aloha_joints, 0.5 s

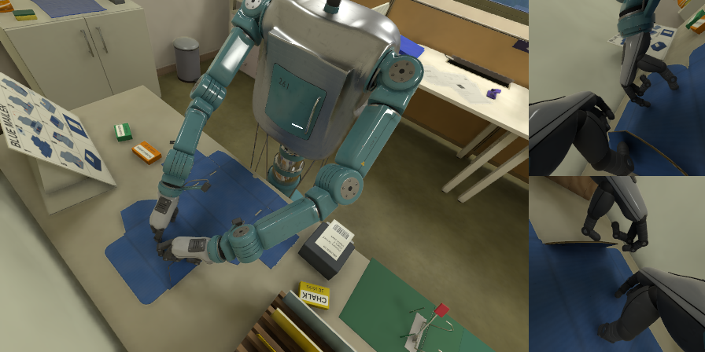R joints 53 1 -51 50 18 -51 19, 620 -39 17, 4 -10 -99, 93 37 0, 37, tips 15 11 124, 15 81 125, 6 44 66. L joints 52 11 -43 44 87 -30 -63, 658 69 49, 32 -27 -91, -60 68 -42, 30, tips 15 -16 107, 16 -77 107, 6 -44 74. Torso joints 334. Base. Camera 748 331 728, -55 -33 -77, -65 75 15
[0.902, 0.191, -0.753, 0.773, 1.519, -0.521, -1.096, 0.31, 0.015, -0.016, 0.107, 0.016, -0.077, 0.107, 0.006, -0.044, 0.074, 0.924, 0.011, -0.886, 0.875, 0.308, -0.891, 0.330, 0.38, 0.015, 0.011, 0.124, 0.015, 0.081, 0.125, 0.006, 0.044, 0.066, 0.334, 0.000, 0.000, 0.000]

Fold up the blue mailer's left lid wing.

[0.993, 0.053, -0.921, 0.577, 1.231, -0.403, -0.611, 0.30, 0.017, -0.016, 0.107, 0.016, -0.077, 0.107, 0.006, -0.044, 0.074, 0.925, 0.002, -0.889, 0.833, 0.317, -0.874, 0.317, 0.50, 0.015, 0.003, 0.124, 0.015, 0.089, 0.125, 0.006, 0.044, 0.071, 0.334, 0.000, 0.000, 0.000]
